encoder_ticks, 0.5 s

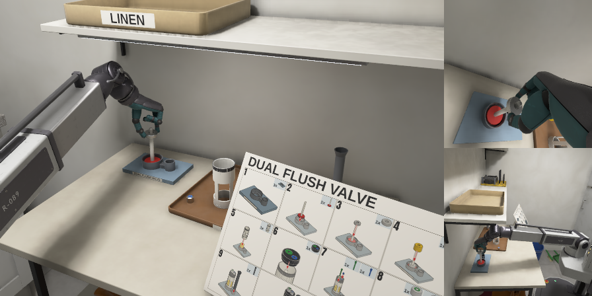R joints -35 100 205 -24 -71 37, 715 396 133, 2 -5 -100, 100 0 2, 15, tips 14 23 122, 16 72 123, 7 32 70, -8 28 64, -16 31 57. Torso joints 508. Base. Camera 119 -657 661, 57 69 -44, 76 -65 -1
1646,3190,205,1771,1245,2464,15,14,23,122,16,72,123,7,32,70,-8,28,64,-16,31,57,508,0,0,2048

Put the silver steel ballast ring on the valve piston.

1707,3178,164,1973,1386,2472,0,15,35,119,16,60,121,7,33,70,-8,28,63,-16,31,58,508,0,0,2048
